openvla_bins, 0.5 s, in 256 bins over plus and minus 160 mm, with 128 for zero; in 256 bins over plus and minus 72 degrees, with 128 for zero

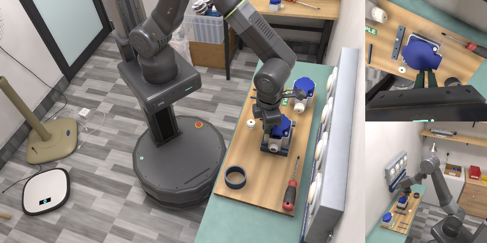R 270 22 1009, 15 62 77, 10 76 -64, 8. Base. Camera 1750, -15 -63 -77

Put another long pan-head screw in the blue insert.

128 128 128 128 128 128 53 128 128 128
